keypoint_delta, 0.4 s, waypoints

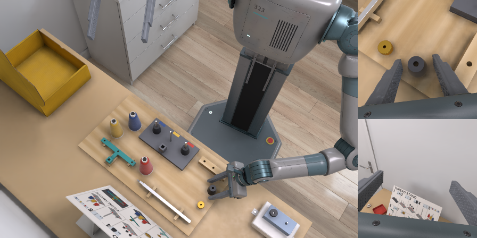R -136 681 589, -11 29 -95, -98 13 15, 128. L 164 1373 402, -57 82 -1, -2 0 100, 58. Camera 1403, 2 89 46, 100 -2 0

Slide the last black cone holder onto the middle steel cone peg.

R500500500500501500500500500 L500500500501500449499500551
